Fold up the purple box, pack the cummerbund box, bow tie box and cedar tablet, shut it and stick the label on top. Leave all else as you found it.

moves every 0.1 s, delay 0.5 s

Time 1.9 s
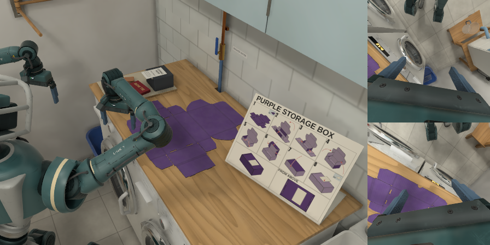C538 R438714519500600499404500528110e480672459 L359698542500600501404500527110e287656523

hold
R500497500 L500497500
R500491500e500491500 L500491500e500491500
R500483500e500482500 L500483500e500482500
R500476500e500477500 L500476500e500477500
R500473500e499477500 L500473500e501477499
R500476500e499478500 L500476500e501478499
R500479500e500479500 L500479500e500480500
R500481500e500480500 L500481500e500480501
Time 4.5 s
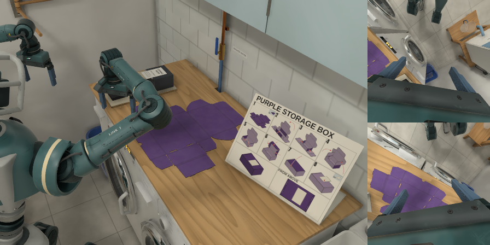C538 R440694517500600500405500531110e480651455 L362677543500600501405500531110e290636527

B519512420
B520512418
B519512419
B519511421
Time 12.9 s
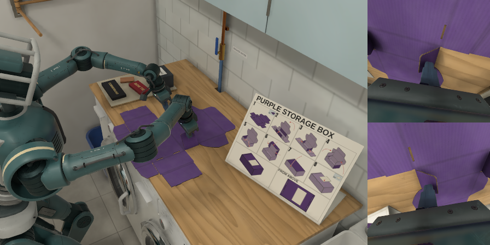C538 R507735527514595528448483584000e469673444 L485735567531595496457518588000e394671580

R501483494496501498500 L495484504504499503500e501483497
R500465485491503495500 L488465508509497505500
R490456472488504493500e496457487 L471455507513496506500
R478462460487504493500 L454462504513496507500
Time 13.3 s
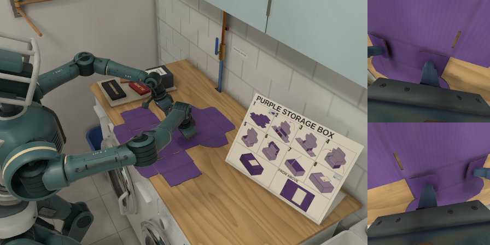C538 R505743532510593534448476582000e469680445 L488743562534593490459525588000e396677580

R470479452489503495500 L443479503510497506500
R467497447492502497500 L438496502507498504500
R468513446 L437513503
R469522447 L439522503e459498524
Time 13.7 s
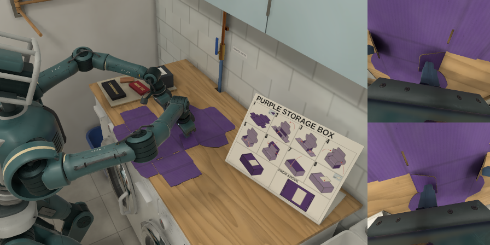C538 R504734528515595527449485584000e469674444 L484734564530595499456515588000e395671579

R469527448 L440527503e459503522
R470526450 L442526502500500501500
R474522457 L449523502
R480517467e494505471 L461517501e470518515
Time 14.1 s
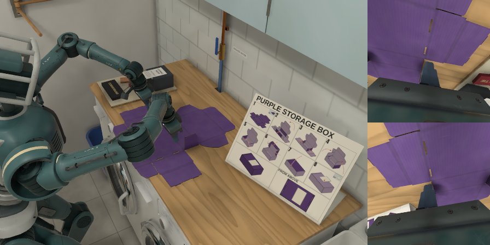C538 R492727507523596513451500587000e468660431 L461727565524596512452500588000e382658585

R489510481 L478510501e482516510
hold
R500501499
hold
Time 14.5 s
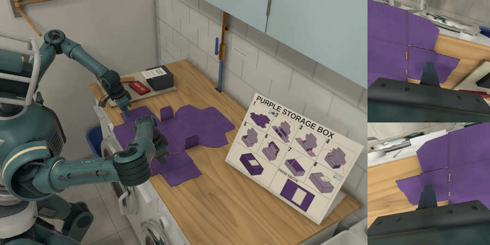C538 R480737486523596513451500587000e467662410 L436737566523596513452500588000e365659595

hold
hold
R500507499 L501507499
R499513498 L502512498
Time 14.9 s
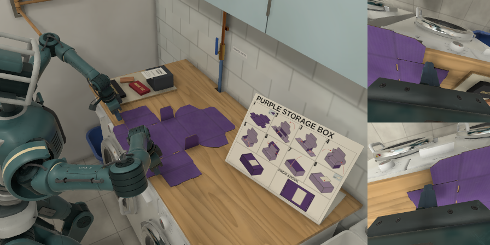C538 R476741479523597513452500587000e466663402 L428741566523596513452500588000e356664599

R497512500 L503511496
R497506504 L503506495
R496502507 L502503496
R496500508
R496495508
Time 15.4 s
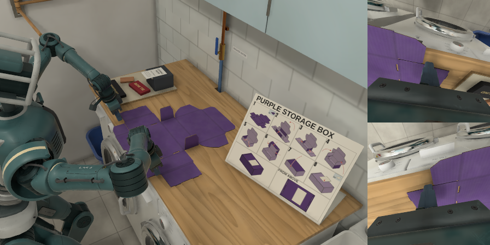C538 R476742479523597513452500587000e466664402 L429742566523597513452500588000e357664599

R496490508
R496484508
R495482509
R494479512
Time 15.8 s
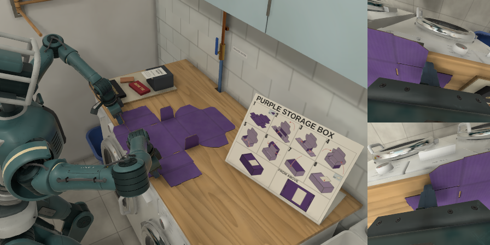C538 R475745480523597512452501588000e467665404 L430745564522597513452499588000e360665598

R492478515
R490481520503500501500
R487486524504499502500e500490516
R485493528506498504500
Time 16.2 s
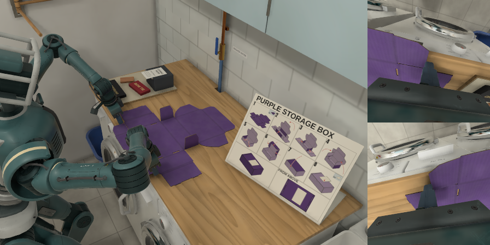C538 R474742481523597511452502588000e467663405 L429745565522597514451498587000e360665598

R485499530508498505500
R485507528509498505500
R487512525509497504500
R489516521509497504500
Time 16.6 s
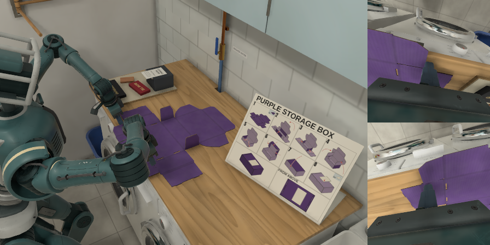C538 R471733487523597513452500587000e466660408 L430745564522597513452499588000e360665598

R491519516508498504500
R494521511505498503500
R496521508503499502500
R498515504
